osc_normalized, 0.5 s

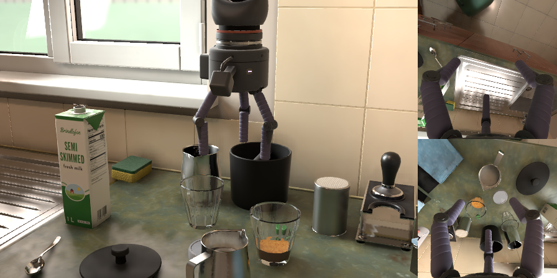R 256 -577 219, 0 0 -100, 11 99 0, 88. L 493 -45 227, 0 0 -100, 0 100 0, 102. Camera -358 -283 435, 89 -36 -28, -38 -93 0

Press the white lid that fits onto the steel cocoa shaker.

[0.382, 0.050, -0.474, 0.001, -0.001, -0.128, -0.72, 0.000, 0.001, 0.000, 0.000, 0.000, 0.000, -1.00]
